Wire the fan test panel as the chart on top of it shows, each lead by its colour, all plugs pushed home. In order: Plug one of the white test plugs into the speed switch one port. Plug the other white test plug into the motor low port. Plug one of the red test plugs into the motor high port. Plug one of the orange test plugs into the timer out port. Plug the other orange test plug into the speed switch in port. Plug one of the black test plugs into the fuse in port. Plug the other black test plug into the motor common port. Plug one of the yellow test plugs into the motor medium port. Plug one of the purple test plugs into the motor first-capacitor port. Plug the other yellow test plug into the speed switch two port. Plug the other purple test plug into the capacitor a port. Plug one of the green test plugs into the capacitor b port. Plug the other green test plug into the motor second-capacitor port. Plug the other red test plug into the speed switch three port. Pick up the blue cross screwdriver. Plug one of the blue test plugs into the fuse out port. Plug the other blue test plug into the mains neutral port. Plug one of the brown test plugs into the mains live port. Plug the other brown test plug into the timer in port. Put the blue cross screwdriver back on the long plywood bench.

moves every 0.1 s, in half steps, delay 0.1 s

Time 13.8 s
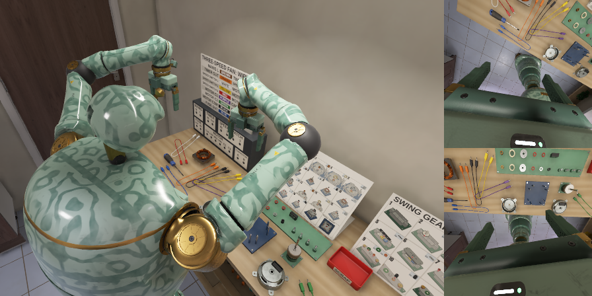C537 R525633435500600500581499441110e548581367 L446618476500600500581501441110e378582463

hold
B501503498
B503512492
R499500502 L497500501 B506523484
B509534477
B512543471
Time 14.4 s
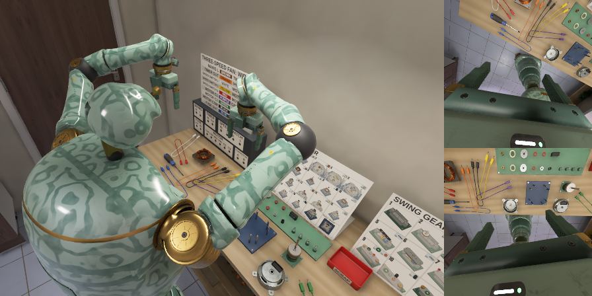C537 R525633436500600500579500439110e545581368 L446617480499600501579501439110e377582468

B514549466
B515553463
B516556462
B515556463
L499500502 B514552465
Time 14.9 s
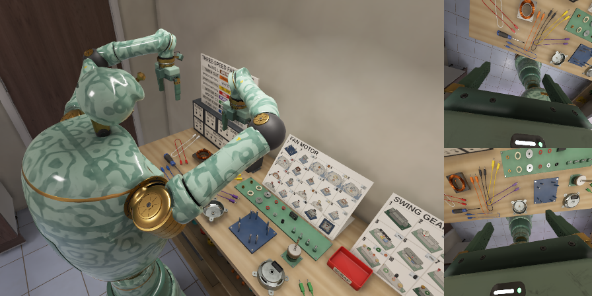C537 R517633449500600500570499428110e530581377 L446617503500600500570501429110e377582498

B513546469
B511538474
B508529480
B504518488
R498498495
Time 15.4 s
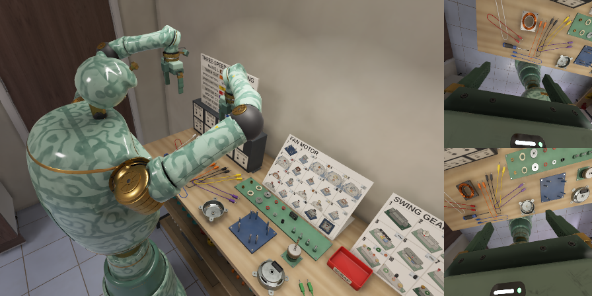C537 R514633459500600499562499422110e518581386 L448618520500600500563500422110e379582523

hold
hold
hold
hold
hold
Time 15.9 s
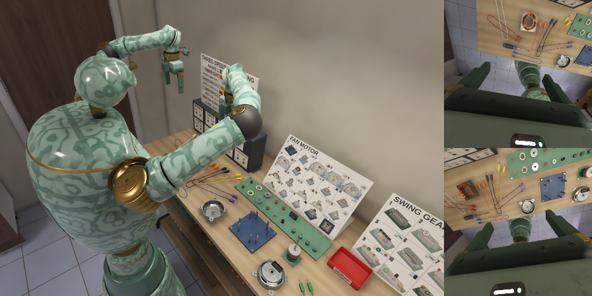C537 R513633458500600499562499421110e517581387 L448618520500600500562501422110e379582525

hold
hold
hold
hold
R498502499 L498502499
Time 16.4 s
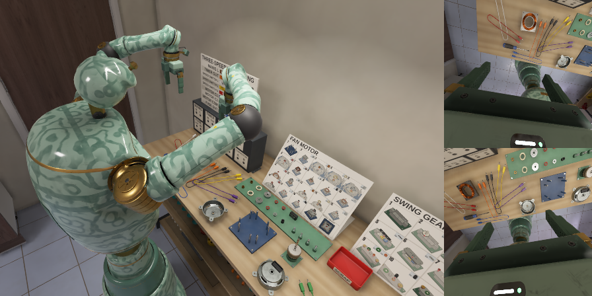C537 R513633458500600499562499422110e517581387 L448618519500600500562501422110e379582524

R500512500e502510501 L500510500e499502497
R502526501e504524502 L502526501e497512496
R502540501e506536501 L502542501e498524499
R500552500e511542501 L502552501e497534501
R498552499e511544501 L500552500e498538504
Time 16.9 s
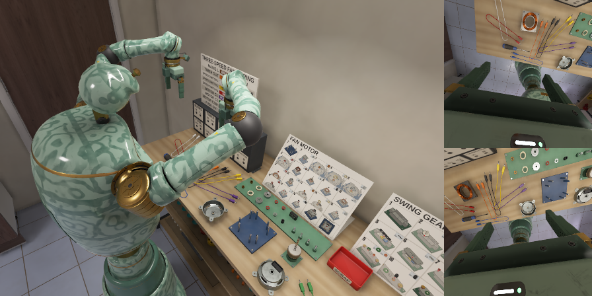C537 R514640459500600499562499422110e518586387 L448625520499600500562501422110e378585524

R500542500e510542503 L498542499e500536504
R500534500e508536502 L498534499e501532503
R499536497499500502500e508536502 L498536499e501532503
R499540497e511538501 L498540499e501534503
R498538499500500500500e511538501 L499538497e499530502
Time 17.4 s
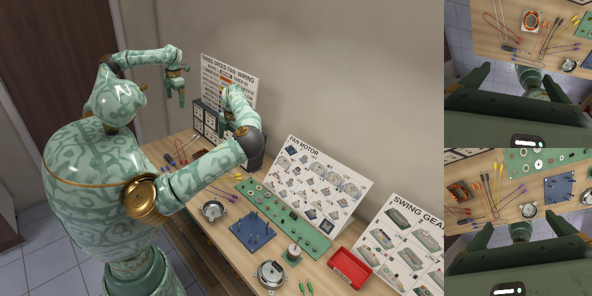C537 R514651459500600499562499422110e521597387 L448636520500600500562501422110e378595525

R498530499e509534500 L499530497e497520496
R497516496e505526498 L497516496e497512492
R497504496501500498500 Le497502492
hold
L496498498
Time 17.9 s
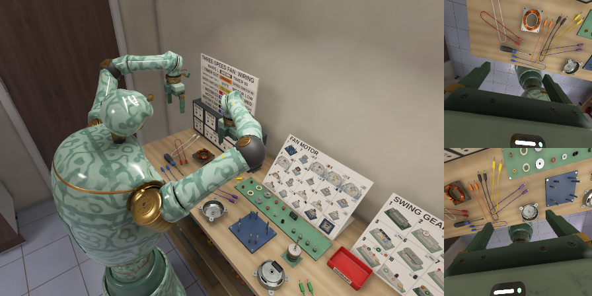C537 R514658458501600500562499422110e523605387 L448642519500600500562500422110e377600524

hold
hold
R512500475500504500500 L505524518502496496494
R522498446502510501500 L509548537506494492484
R532498424501514503500 L512566550511490487500
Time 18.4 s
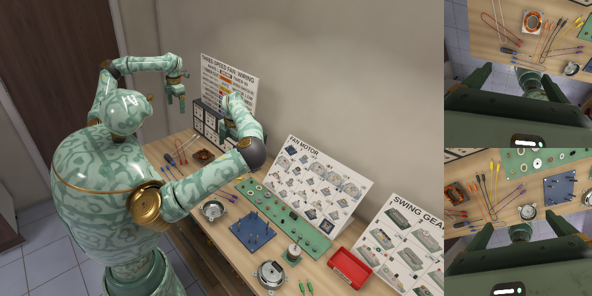C537 R515658455501600500560499420110e523604385 L448646522502600501564500423094e377601525

R539500410499518502500 L513576560515488483489
R541500405498518499500 L513582566516488481500
R542498403498518499500 L513582566517486484489
R541500402499518502500 L514582567517486484500
R542500403499518502500 L515582565517486484489
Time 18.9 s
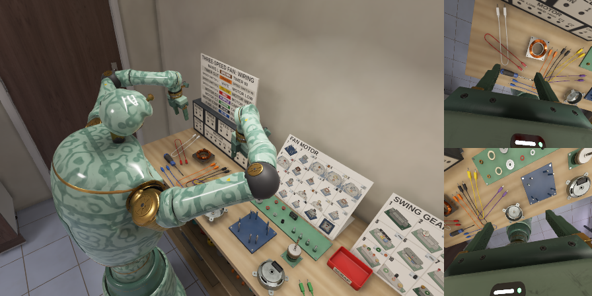C537 R526658430500600501546501411110e528606360 L452668539514598515572500431072e372616531

R542500403498518499500 L515582565519486483500
R542498403498518499500 L514582567519486483490
R541498402498518499500 L513582566519488485500
R541500402497518501500 L513582566519488485489
R542500403497518501500 L514582567519486485500e513532506
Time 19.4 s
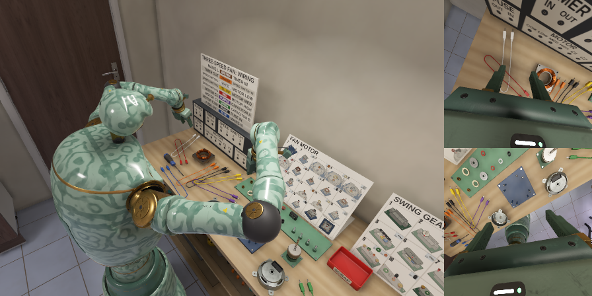C537 R536658406500600501532501405110e525612335 L456688555523592531580501439051e371629534

R541500406498518499500 L515582565520486485489
R535500419498516499500 L519578567520486485500
R529500436497512501500 L523574567519488487493
R517498464 L531562566519490489500
L538546560516490490500
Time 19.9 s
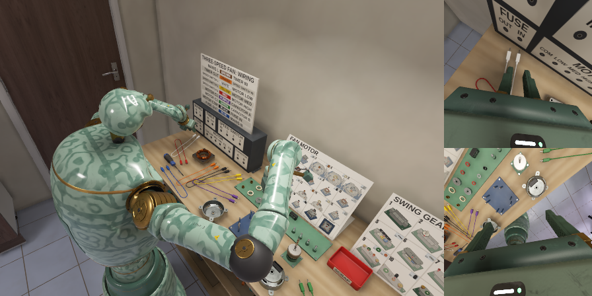C537 R546658383499600501517501401110e519621319 L461712575529581551587501451022e379638536

L529530545
R498500499 L517518528504498497500
L508508515
L504504506
hold
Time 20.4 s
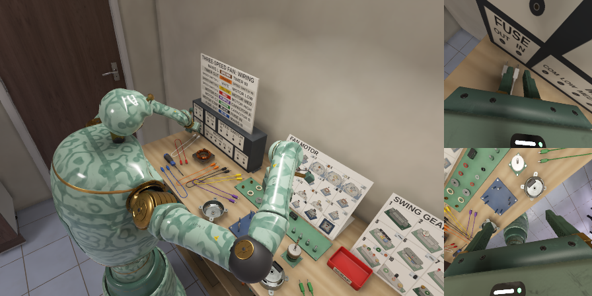C537 R547658382499600500517500401110e519621318 L467719585529577557589500454022e388644536

hold
L500498500
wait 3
L499534502500506500500e512508499
L500566504500510500500
L500560504500508500500
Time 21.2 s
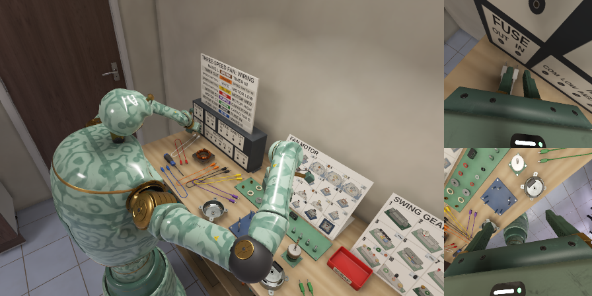C537 R547658382499600500517500401110e519621318 L467722585530577556588500453022e390645536

L499538502
L500518500
L500508500
hold
hold
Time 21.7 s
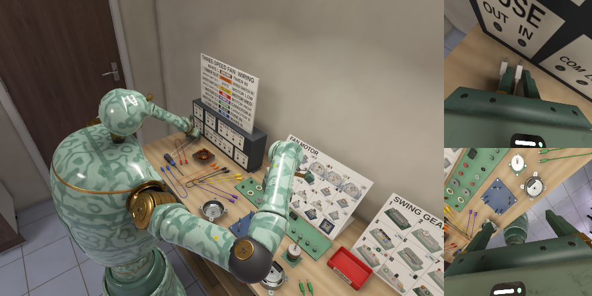C537 R547658382499600500517500401110e519621318 L467731586532577555586500450022e392650535

L500504500500500500478
hold
hold
hold
L497500496
L483484485
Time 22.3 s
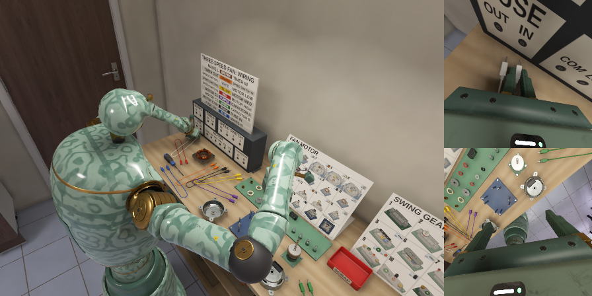C537 R547658382499600500517500401110e519621318 L467731586532576556586500450011e392650535

L465462472500504500500
L459430469500508500500
L469410467500512500500
L498412454500514500500e456456499
L524422436500514500500
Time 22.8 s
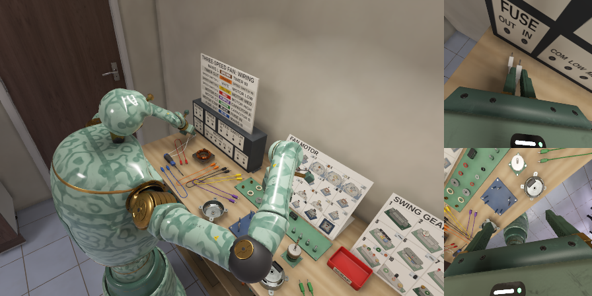C537 R546658382499600500517500401110e519621318 L460718579536576554583500445011e377643536

L544440423499516502500
L554456415499516502500
L560462411500516500500
L560464411500516500500e549476499
L560466411500514500500
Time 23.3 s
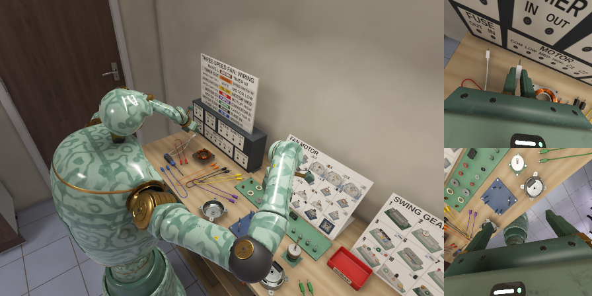C537 R547658382499600500517500401110e519621318 L472703558543576548575500433011e380637536

L560466411500514500500
L562466412498516499500
L566468423498516499500
L571480454500510500500
L570492487500506500500e563490484
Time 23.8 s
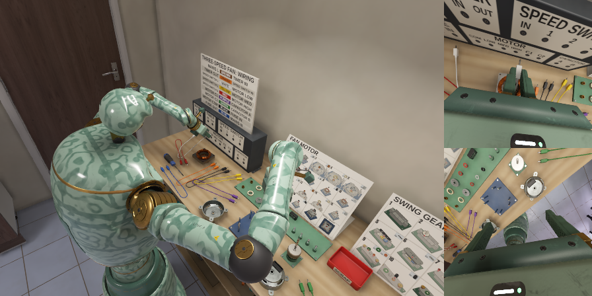C537 R547658382499600500517500401110e519621318 L489694535549577541564500424011e396631534

L550498506
L529498514
L512498512
L505498507
L503498504
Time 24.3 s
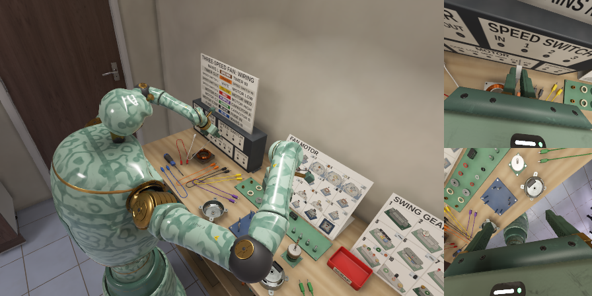C537 R547658382499600500517500401110e519621318 L501693536550577540562500422011e407630531

hold
hold
hold
hold
L514510502499500502500
L528518507
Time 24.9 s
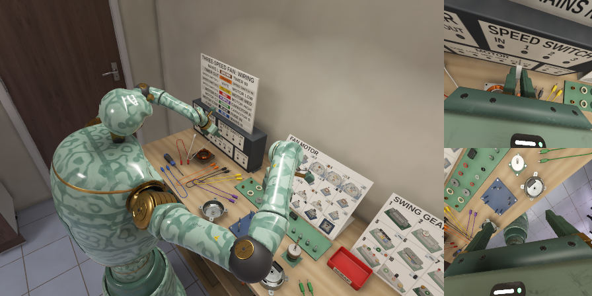C537 R547658382499600500517500401110e519621318 L502693536550577540562500422011e407630531

L529512509
L521502512
L514498513
L513498511
L509498509
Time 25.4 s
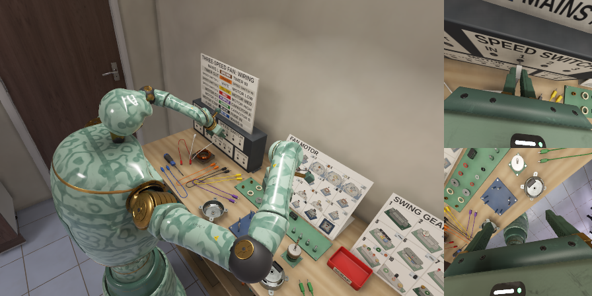C537 R547658382499600500517500401110e519621318 L508695539549577539562500422011e412633530

hold
hold
hold
L509500509
L517504515501500498500
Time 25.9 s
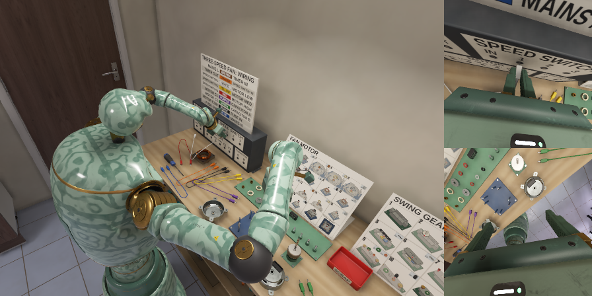C537 R547658382499600500517500401110e519621318 L509695540549578539562500422011e413633529

L519506516
L517506515
hold
hold
L507504508
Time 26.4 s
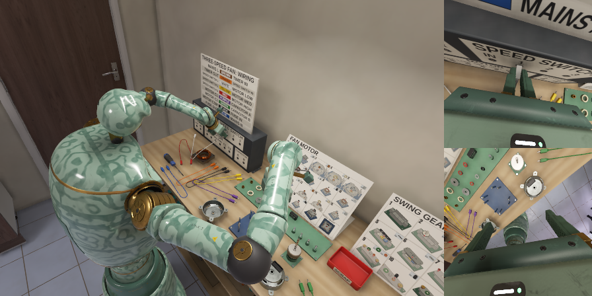C537 R546658382500600500517501402110e519621318 L510695540549578539562500422011e415634529

L501502503
L501500503
L502500501
hold
hold
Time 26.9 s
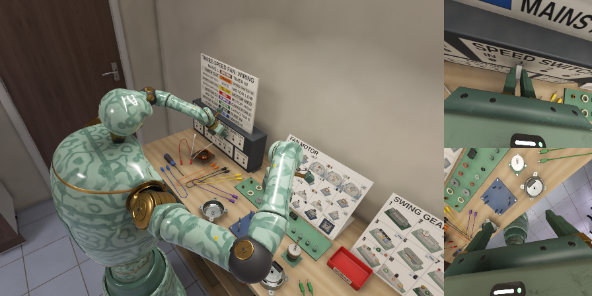C537 R547658382499600500517500401110e519621318 L510696540550577540562500422011e414633529

L502500501501500498511
L498496499
L484478488
L464456474500500500485e472464507
L439454466500492500500
L419466470500482500500
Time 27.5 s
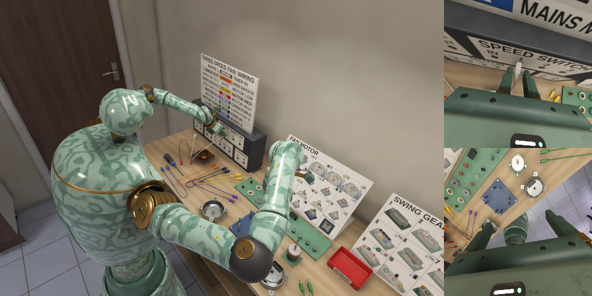C537 R547658382499600500517500401110e519621318 L507691538550577540562500422022e411630530

L413484509499476502500
L416500555499472502500
L421508582499470502500
L424510590502470501500e442502510
L427510591502470501500
